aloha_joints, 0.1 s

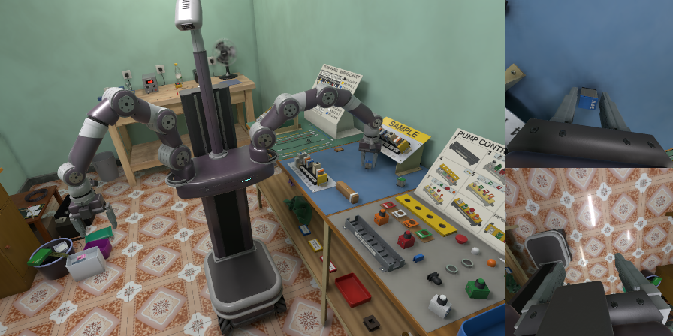R joints 60 6 32 97 0 46 -60, 240 -496 140, 0 0 -100, 0 -100 0, 94. L joints 81 45 24 61 0 49 55, 140 686 30, 0 1 -100, -69 -72 -1, 42. Torso joints 644. Base. Camera 1147 -147 776, -84 21 -51, 30 95 -10
[1.413, 0.781, 0.421, 1.070, 0.005, 0.862, 0.962, 0.45, 1.041, 0.099, 0.550, 1.698, -0.001, 0.795, -1.041, 1.00, 0.644, 0.000, 0.000, 0.000]

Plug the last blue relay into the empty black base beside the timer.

[1.411, 0.786, 0.418, 1.065, 0.001, 0.867, 0.966, 0.02, 1.041, 0.099, 0.550, 1.698, -0.001, 0.795, -1.041, 1.00, 0.644, 0.000, 0.000, 0.000]
